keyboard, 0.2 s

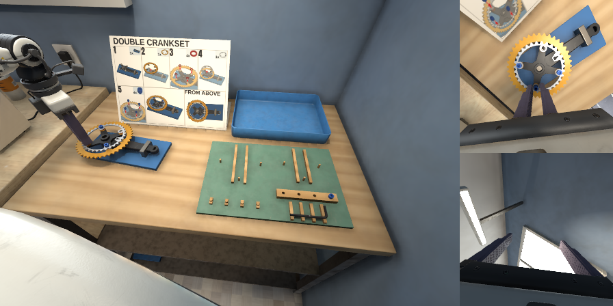R 134 -524 206, -41 -32 85, 15 90 41, 128. L -453 426 445, 0 100 0, 77 0 -64, 20. Base. Head 22 48. Camera 1359, 0 74 67, 100 0 0

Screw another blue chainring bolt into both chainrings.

L> q23
